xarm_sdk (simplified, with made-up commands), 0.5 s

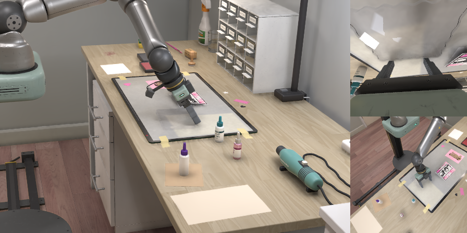R 600 -236 19, 50 -5 -86, 10 99 0, 80. Camera 18 -1928 742, 27 89 -38, 96 -28 2
arm.set_servo_cartesian([600.2, -236.0, 18.8, 179.9, 30.2, 174.0])
arm.set_gripper_position(620)

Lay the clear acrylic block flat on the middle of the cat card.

arm.set_servo_cartesian([525.9, -228.4, 18.3, 180.3, 30.0, 177.8])
